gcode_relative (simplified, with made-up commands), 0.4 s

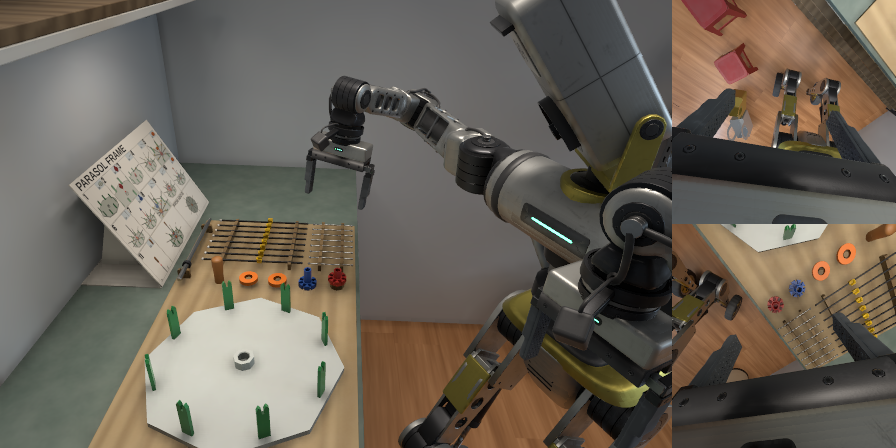R 272 -394 258, 13 0 -99, 67 -74 9, 110. L 282 199 322, 0 0 -100, 0 -100 0, 110. Base. Camera 650 372 701, -38 -77 -52, -90 43 3

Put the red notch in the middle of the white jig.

T1 G91 G1 X-21.5 Y0.1 Z-0.3 A0.2 B5.9 C-1.6 S110.0
